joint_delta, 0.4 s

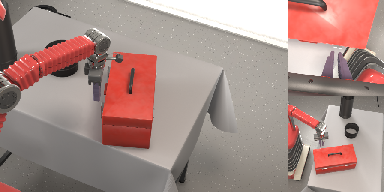R joints -69 24 72 0 83 49, 235 567 1087, 0 1 -100, 35 -94 0, 12. Camera 883 -652 2416, -25 68 -69, 91 40 7

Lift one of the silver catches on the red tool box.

R509509527498461496500
